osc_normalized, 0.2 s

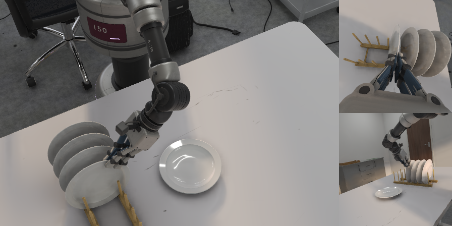R 679 248 167, 43 -50 -75, -77 -64 -2, 4. Camera 1203 591 1227, -55 -19 -81, -31 95 -2

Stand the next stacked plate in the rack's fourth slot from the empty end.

[0.003, -0.003, -0.001, 0.000, 0.000, 0.000, 0.71]
